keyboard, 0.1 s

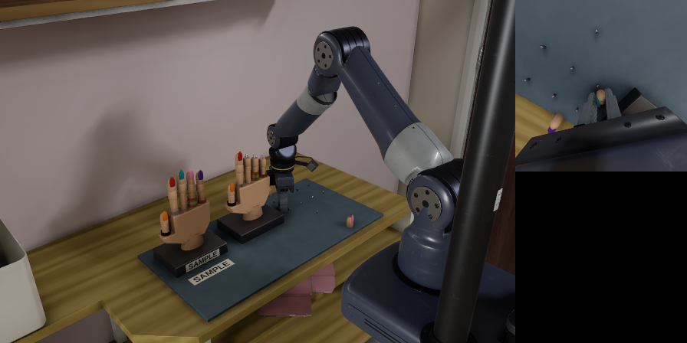R 52 718 1197, 0 100 0, 11 0 -99, 17. Base. Camera 745, -1 45 89, 100 3 0

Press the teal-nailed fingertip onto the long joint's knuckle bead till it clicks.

> r8 x17
